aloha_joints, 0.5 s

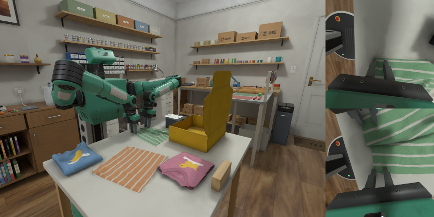R joints 113 16 -113 126 -83 58 14, 377 13 14, 1 11 -99, 100 1 1, 21. L joints 105 47 -109 139 91 -71 0, 371 146 14, 0 -12 -99, 100 0 0, 21. Torso joints 473. Base. Camera 1094 -590 401, -60 76 -25, 78 62 0
[1.833, 0.826, -1.894, 2.423, 1.592, -1.233, -0.005, 0.19, 1.977, 0.277, -1.975, 2.202, -1.447, 1.011, 0.251, 0.19, 0.473, 0.000, 0.000, 0.000]

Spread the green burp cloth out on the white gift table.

[1.828, 0.824, -1.897, 2.419, 1.592, -1.231, -0.006, 0.09, 1.972, 0.273, -1.977, 2.198, -1.449, 1.011, 0.249, 0.09, 0.473, 0.000, 0.000, 0.000]
